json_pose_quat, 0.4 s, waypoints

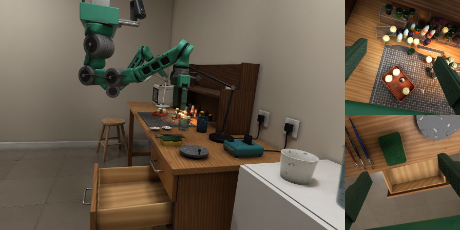R 358 -541 952, 0 0 -100, 0 -100 0, 104. L 489 228 1063, 72 2 -70, 2 -100 -1, 104. Base. Camera 19 -1491 1101, 31 93 -19, 95 -30 8
{"right": {"position": [0.358, -0.541, 0.952], "rotation": [0.001, 1.000, 0.000, 0.001], "gripper": 0.104}, "left": {"position": [0.489, 0.228, 1.063], "rotation": [0.007, -0.921, -0.010, -0.390], "gripper": 0.104}, "base": [0.000, 0.000, 0.000]}

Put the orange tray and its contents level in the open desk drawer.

{"right": {"rotation": [0.000, 1.000, 0.000, 0.001]}, "left": {"position": [0.490, 0.179, 0.991], "rotation": [0.042, -0.944, -0.115, -0.307]}}
